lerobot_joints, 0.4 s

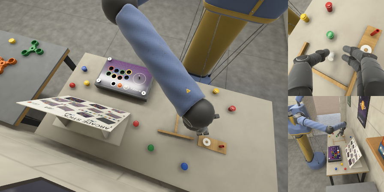R joints 78 25 -96 86 -71 18 123, 712 24 74, -35 34 -87, 85 51 -15, 38, tips 0 -31 176, 15 30 178, -15 29 178. Torso joints 816. Base. Camera 971 -182 765, -36 -17 -92, -40 92 -1
{"j1.pos": 78.4, "j2.pos": 24.6, "j3.pos": -96.1, "j4.pos": 85.9, "j5.pos": -70.6, "j6.pos": 18.4, "j7.pos": 122.7, "grip.pos": 25, "thumb_x.pos": 0.0, "thumb_y.pos": -30.8, "thumb_z.pos": 176.1, "index_x.pos": 15.2, "index_y.pos": 29.5, "index_z.pos": 177.6, "middle_x.pos": -15.2, "middle_y.pos": 29.4, "middle_z.pos": 178.1, "t1.pos": 816.0, "forward.pos": 0.0, "left.pos": 0.0, "turn_left.pos": 0.0}

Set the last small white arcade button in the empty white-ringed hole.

{"j1.pos": 85.7, "j2.pos": 18.3, "j3.pos": -105.9, "j4.pos": 93.2, "j5.pos": -70.1, "j6.pos": 2.0, "j7.pos": 137.4, "grip.pos": 25, "thumb_x.pos": 0.0, "thumb_y.pos": -30.9, "thumb_z.pos": 176.1, "index_x.pos": 15.2, "index_y.pos": 28.8, "index_z.pos": 177.5, "middle_x.pos": -15.2, "middle_y.pos": 29.4, "middle_z.pos": 177.4, "t1.pos": 814.9, "forward.pos": 0.0, "left.pos": 0.0, "turn_left.pos": 0.0}
